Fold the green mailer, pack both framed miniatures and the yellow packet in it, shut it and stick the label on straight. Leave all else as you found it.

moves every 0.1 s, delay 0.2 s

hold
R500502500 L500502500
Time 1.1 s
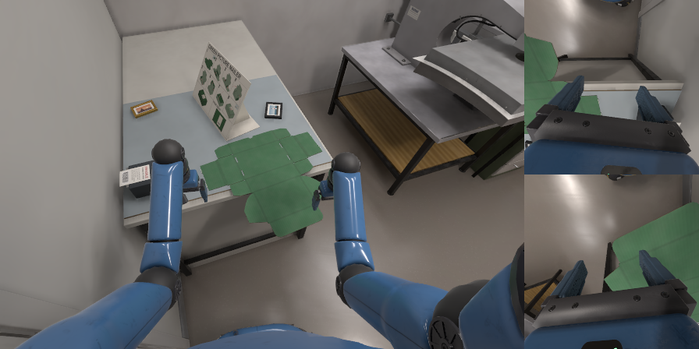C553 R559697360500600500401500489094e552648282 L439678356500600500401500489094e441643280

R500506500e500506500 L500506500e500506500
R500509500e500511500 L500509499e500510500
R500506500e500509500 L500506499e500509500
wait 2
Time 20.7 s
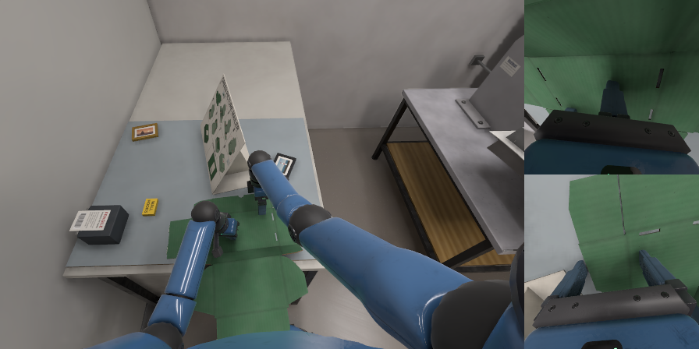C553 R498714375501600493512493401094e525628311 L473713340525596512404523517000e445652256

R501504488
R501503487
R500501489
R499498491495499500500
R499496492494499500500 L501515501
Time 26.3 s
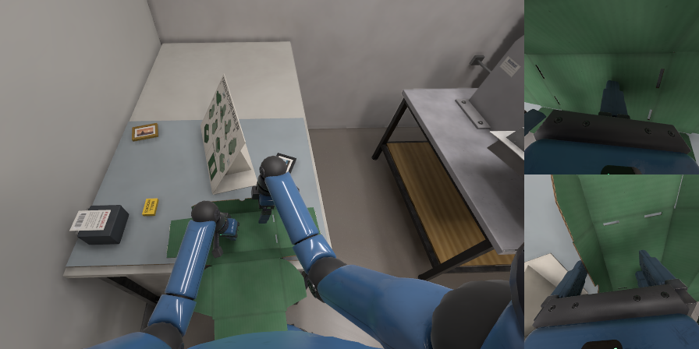C553 R499698358483598500509501400094e536646286 L474713340525596511404523517000e445652256

R506514478501500509500
R506519480501500508500
R504520484500500505500
R502518491
R503507508
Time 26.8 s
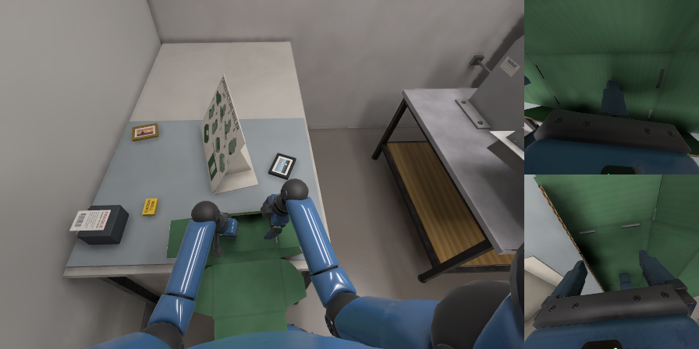C553 R502703346466594505510509401094e544652269 L473713340525596511404523517000e445652256

R506498524498500498500
R509493535498500497500
R512493539498501497500
R517499537
R522505533
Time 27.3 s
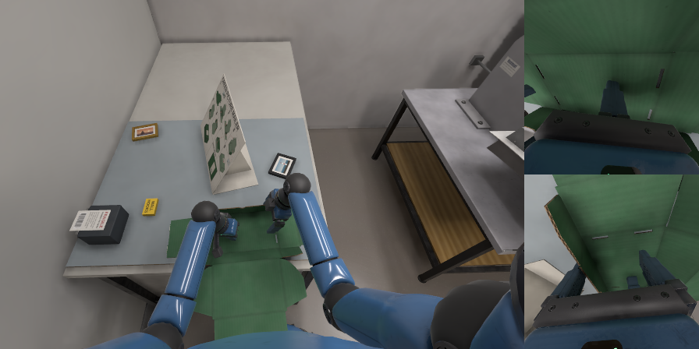C553 R505702354468595504510508401094e544651274 L474713340525596511404523517000e445652256

R527510524500500500500
R530512516
R529512508
R525510504
R515507502
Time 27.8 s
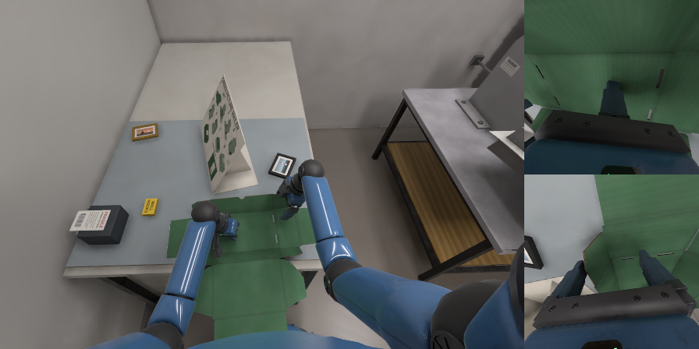C553 R519705366468595504509507401094e546647286 L473713340525596511404523517000e445652256

hold
hold
hold
hold
R503498487
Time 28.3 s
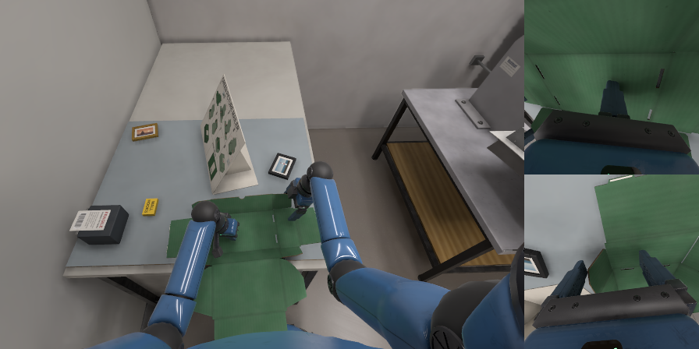C553 R524707366468595504509507401094e548647285 L473713340525596511404523517000e445652256

R506495471
R501494463
R493495462
R482496468
R472496476499500500500
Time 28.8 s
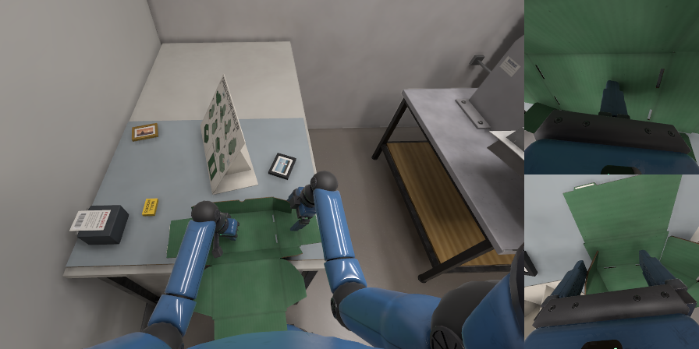C553 R525704353468595505509508401094e548651274 L473713340525596511404523517000e445652256

R464498488
R461502500
R462506513
R466509522
R474511526
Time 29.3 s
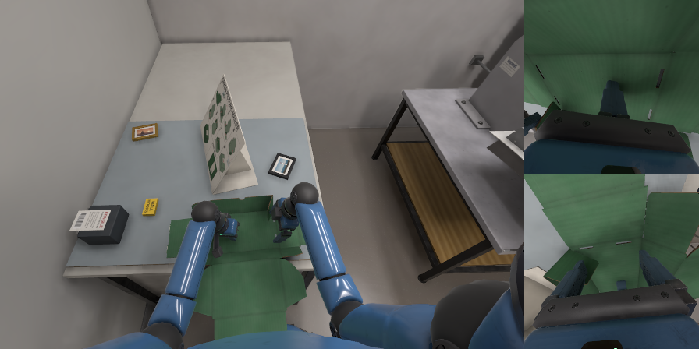C553 R508703345469595504509507401094e546653265 L473713340525596511404523517000e445652256

R483511525
R492508516
R498504507
hold
hold
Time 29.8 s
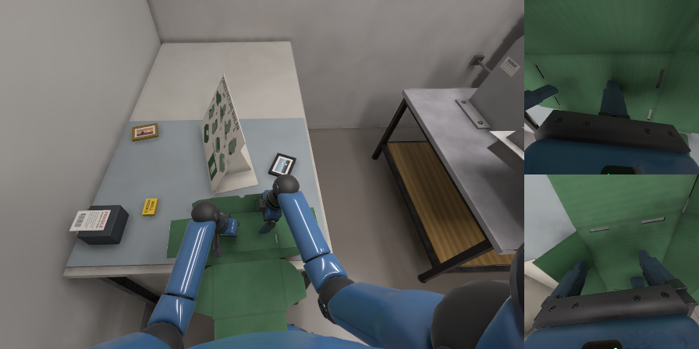C553 R498707354469595504509507401094e541650277 L474713340525596511404523517000e445652256

hold
hold
R514496493500500500460
R530491483500500500460
R541491481499500500460
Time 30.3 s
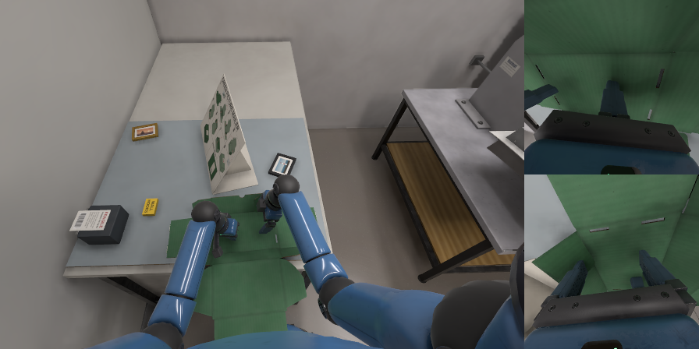C553 R499706354468595504509508401094e541650277 L474713340525596511404523517000e445652256

R548494484
R552501491499500500460
R552507498499500500460
R549510498500500499460
R543510493500500499460
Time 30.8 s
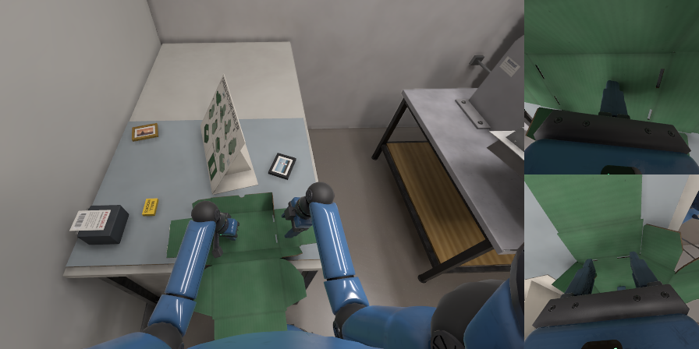C553 R523703344468595504509507401056e548653264 L473713340525596511404523517000e445652256

R533508483499500499460
R523506473499500499460
R514506461
R508506454
R504505457
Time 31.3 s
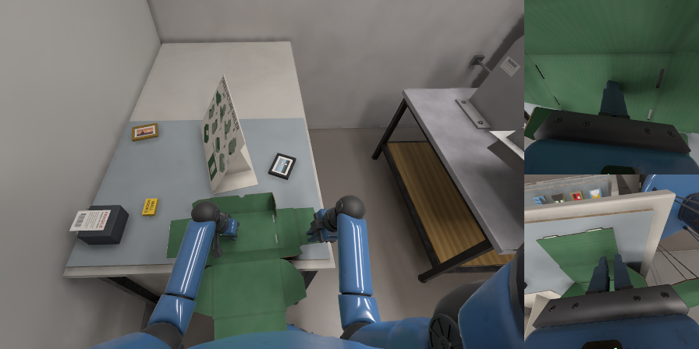C553 R541706333468595504509508401014e550654254 L473713340525596511404523517000e445652256

R500504465
R491504476
R481503487
R475502497
R474501504
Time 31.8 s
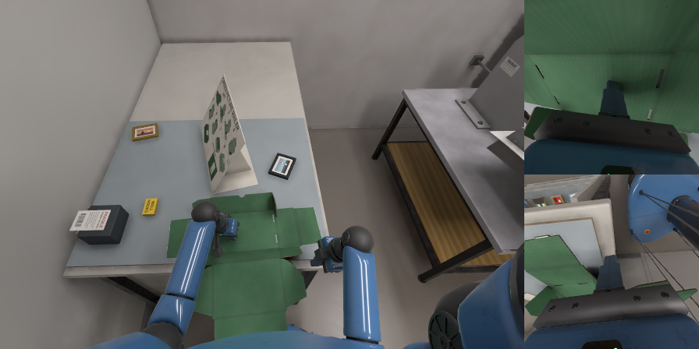C553 R540708313469595504509507401000e546652233 L473713340525596512404523517000e445652256

R481499514
R490496523
R498491528
R500487532
R494486534
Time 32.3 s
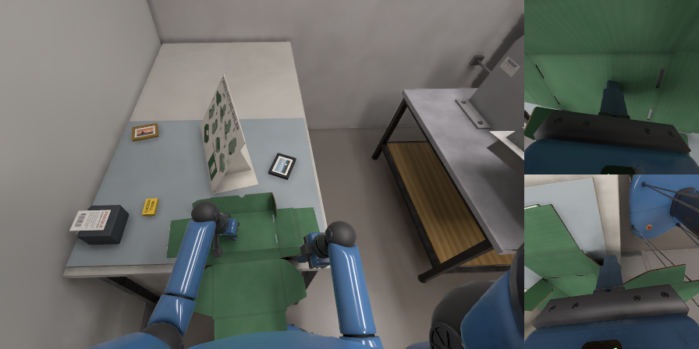C553 R531707318469595504509507401000e550652235 L474713340525596511404523517000e445652256

R484487535
R473489530
R465492522
R459498509
R458504498
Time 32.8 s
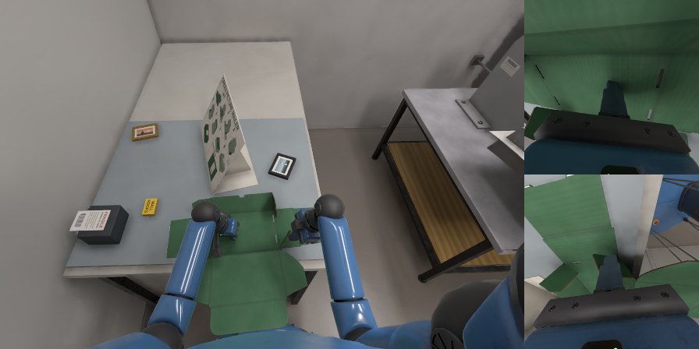C553 R522699333469595504509507401000e549654252 L473713340525596511404523517000e445652256

R463512488
R469518483500500501500
R478520484
R487517490500500500500
R498507509501501496500
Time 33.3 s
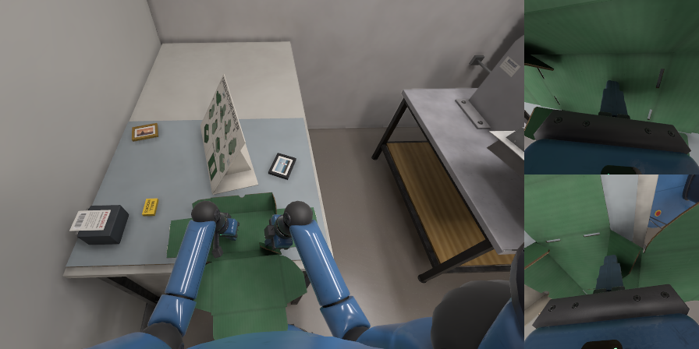C553 R503704328469595504509507401000e549654253 L474713340525596511404523517000e445652256

R505497528501501491500
R506494536501501489500
R503497535502501490500
R496502530501500494500
R490508526
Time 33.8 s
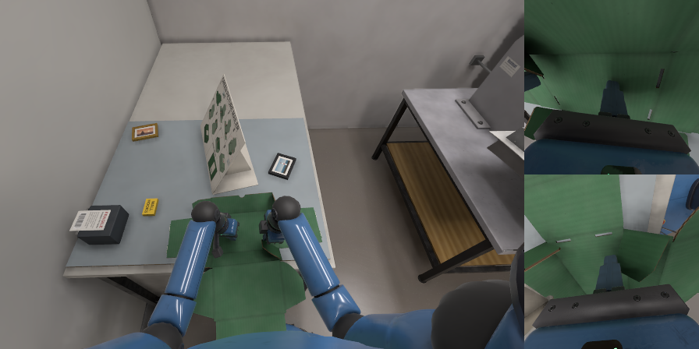C553 R503705336481598507509509401000e546653259 L473713340525596511404523517000e445652256

R489516520500500499500
R491522514
R496523507
R499521504
R500514502
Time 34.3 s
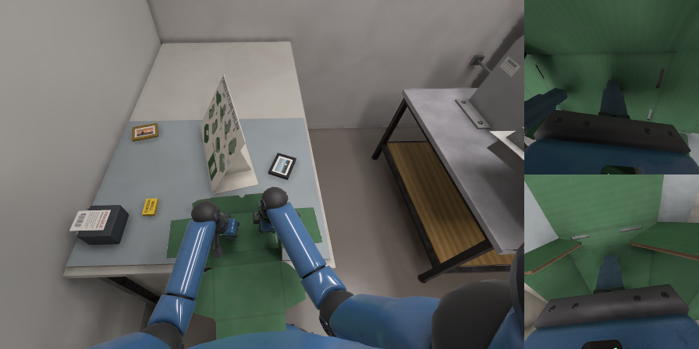C553 R499712346486599508509509401000e541651270 L474713340525596511404523517000e445652256

hold
hold
L501505500
L499494499500502500500
L489485500503512501500
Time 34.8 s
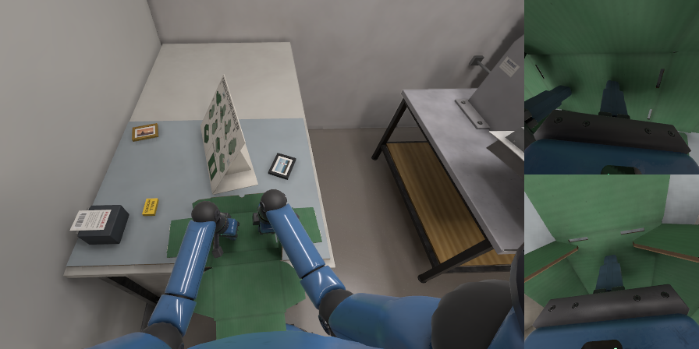C553 R499714347486599508509510401000e541651271 L473713341525596512404522517000e445652256

L477480502506522502500
L469486504507527502500
L465493507507528502500
L462498509507529502500
L462501509507530502500
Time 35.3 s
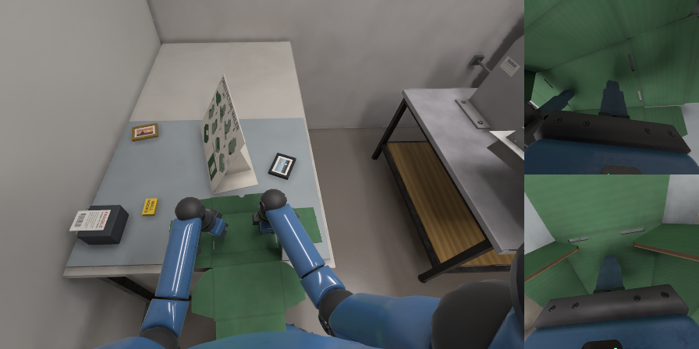C553 R499713346486599508509509401000e541651271 L463706340526596512415517549000e443653254

L462502508508530503500
L462502508508529503500
L462503508508529503500
L463503510508529502500
L467502514507527502500
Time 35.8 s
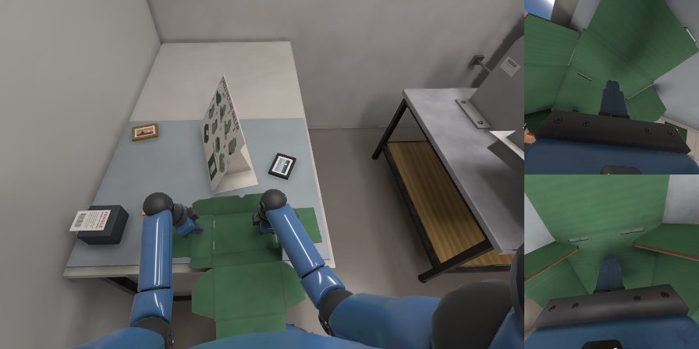C553 R499713346486599507509509401000e541651270 L442705343529595511453504588000e439652258

L472502520506524502500
L478503531503515502500
L483503542
L488502548
L493502549
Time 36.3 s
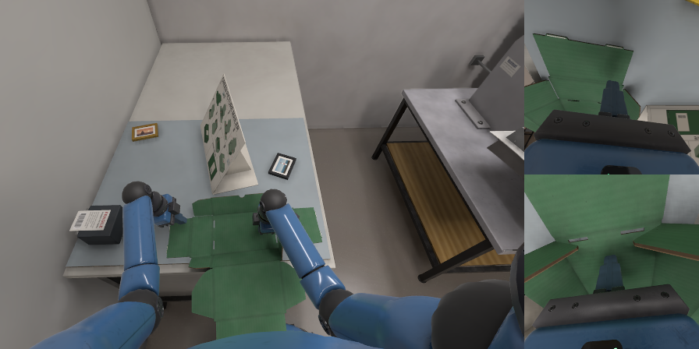C553 R499713346486599508509509401000e541651270 L428706352531595509491493599000e433648271

L499502542
L505502532
L516502521
L524501511
L524500500
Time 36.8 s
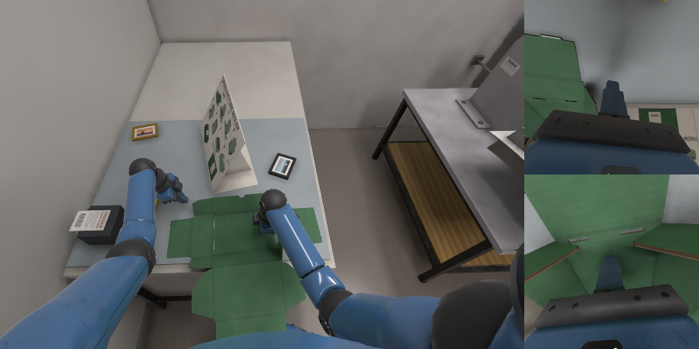C553 R499713346486599507509509401000e541651270 L426706375531595509491493599000e428634294

L519499491
L512497478
L507494469
L511493464
L519493463
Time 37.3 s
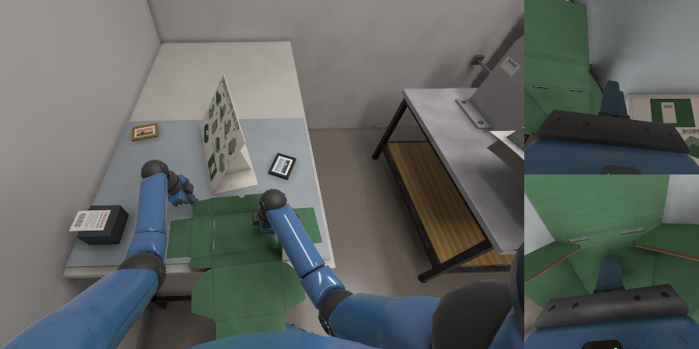C553 R499713346486599507509509401000e541651270 L436704369530595510491493599000e433639288

L528494470
L534495481
L538499494
L539503505
L536508516
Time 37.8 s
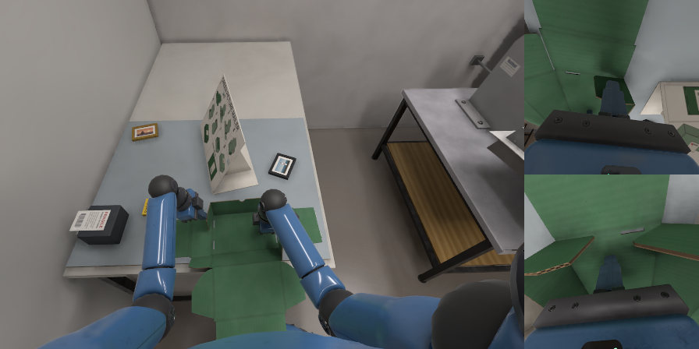C553 R499713346486599508509509401000e541651271 L449700353530595510491493599000e439649269

L530512523
L521514525
L513513522
L506508514
hold
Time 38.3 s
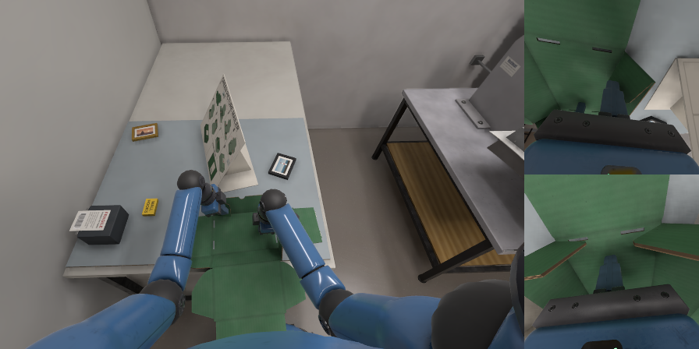C553 R499713346486599507509509401000e541651270 L466705361530595509491493599000e444646276

hold
hold
hold
L499502503500500500500
L499503504
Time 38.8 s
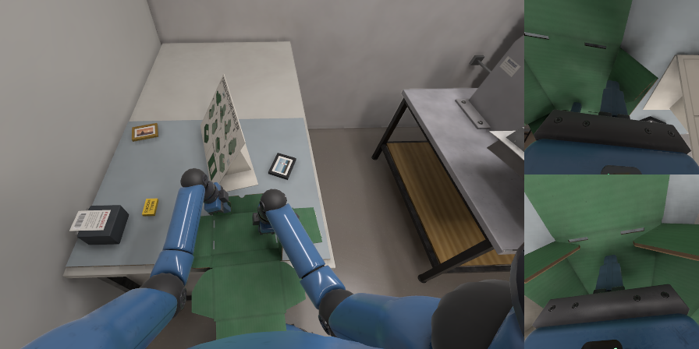C553 R499713346486599508509509401000e541651270 L467706363530595509491493599000e445645279

L499504505
hold
hold
L498501501
L490498489
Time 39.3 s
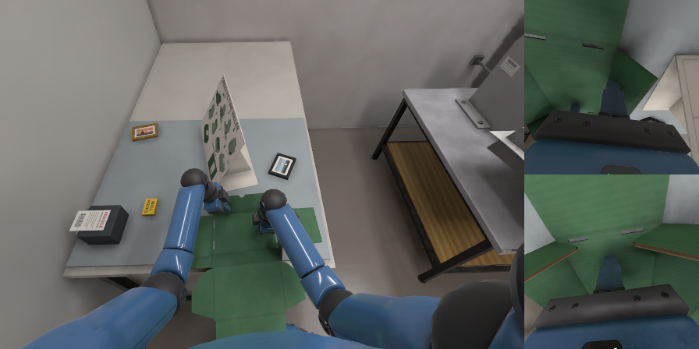C553 R499713346486599507509509401000e541651270 L466706363530595510491493599000e444645279

L480495475
L472494466
L466495464
L461500468
L457505472
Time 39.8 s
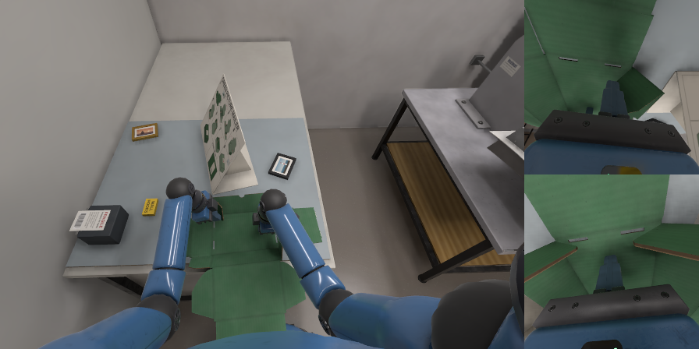C553 R499713346486599507509509401000e541651270 L457703351530595510491493599000e442649269

L456508475
L457509476
L465509473
L475507468
L488507461
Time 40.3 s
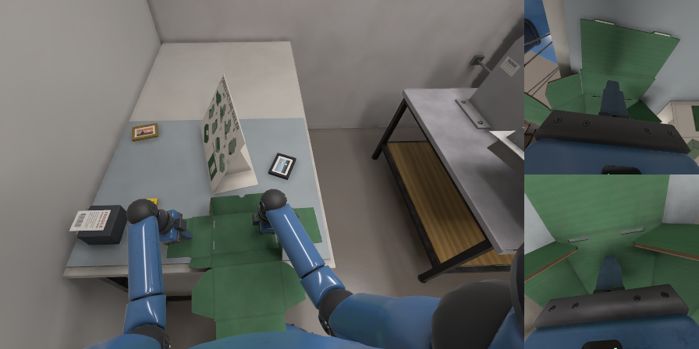C553 R499713346486599507509509401000e541651270 L434705335531595510491493599000e438652255

L497507455
L502507453
L504506456
L507505466
L512504477
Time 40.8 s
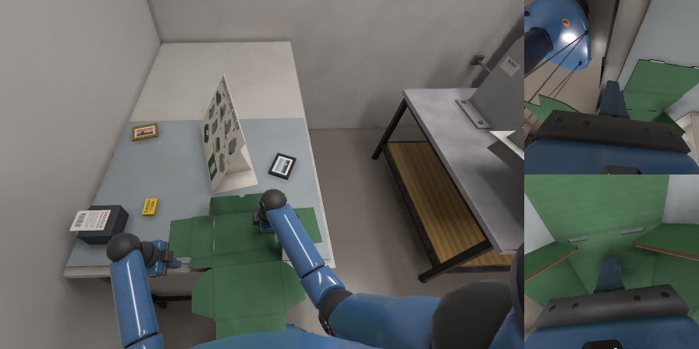C553 R499713346486599508509509401000e541651270 L429708311530595510491492599000e444654236

L520503490
L526502500
L524501508
L518500513
L507496520
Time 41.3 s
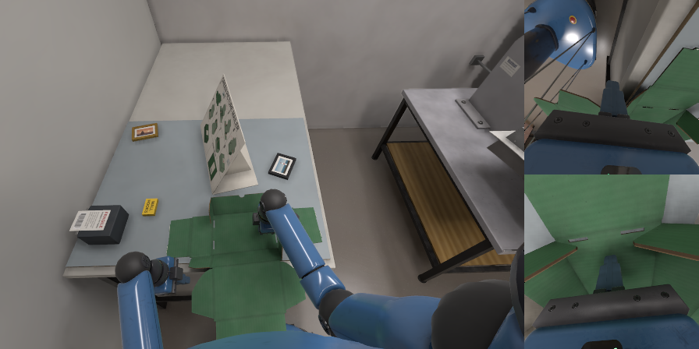C553 R499713346486599508509509401000e541651270 L439710302530595510491493599000e449652223

L498492525
L494488527
R500511502 L494486529
L501486532
L511486534
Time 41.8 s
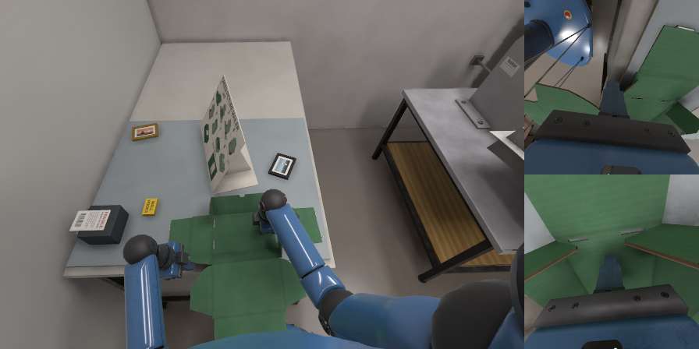C553 R499713346486599508509509401000e541651271 L441705313530595510491493599000e445653230

L523488530
L532492525
L538498516
L540505507
L538514497
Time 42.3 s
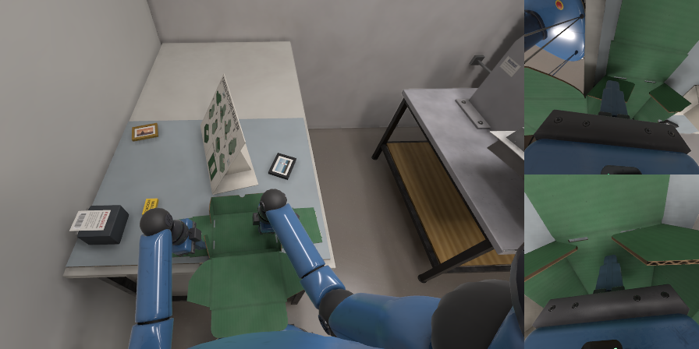C553 R499713346486599507509509401000e541651270 L452698327530595509491493599000e442654243

L533519492
L524520492
L515516496500500499540
L501502505500500499540
L489485513500500500540
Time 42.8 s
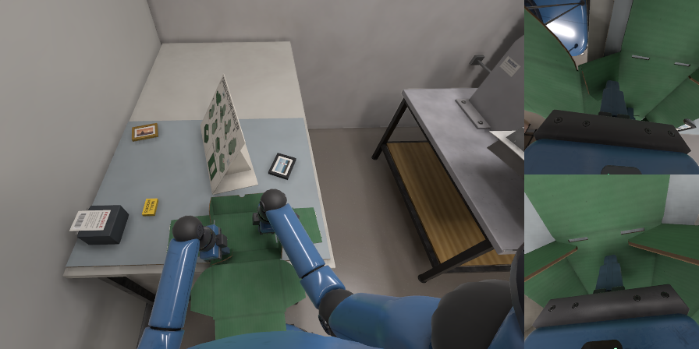C553 R499713346486599508509509401000e541651271 L469706323530595509491493599000e442654240

L482475518500500502540
L480471517501499504540
L480470514503498511540
L480472509504498518540
L483476506504498518540
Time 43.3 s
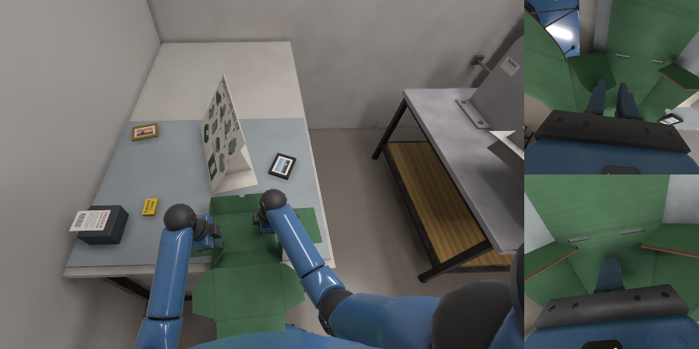C553 R499713346486599507509509401000e541651270 L462695329525596512490490599032e443654244

L487483504503498514540
L491495504502499510500
L495504504501500506500
L497506503
hold
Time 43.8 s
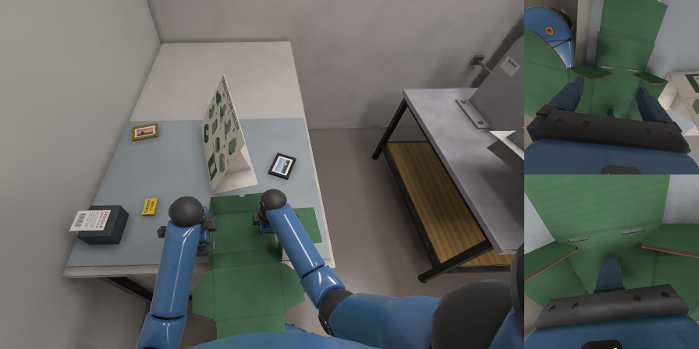C553 R499713346486599508509509401000e541651270 L455686331499598519491481598093e443654246

L500502503
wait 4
L500501503
hold
hold
L499509506
L498516509
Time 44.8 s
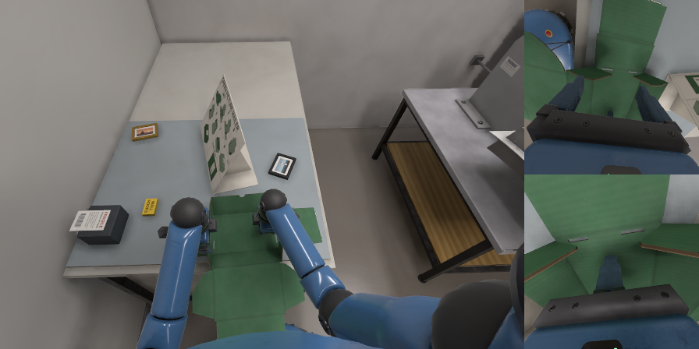C553 R499713346486599508509509401000e541651270 L455687331499598519492481598093e443654245

L498511514
L498503519
L498504521
L498505521
L498507521
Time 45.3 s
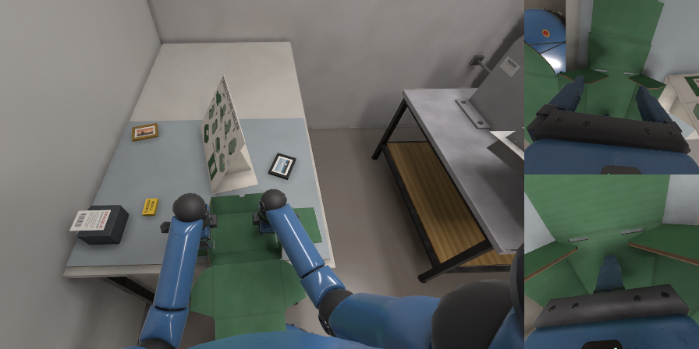C553 R499714347486599508509509401000e541651271 L454690337499598519492481598093e444653249

L498508521
L498510520
L498512517501500500491
L498512510499500500500
L499512503496500500471
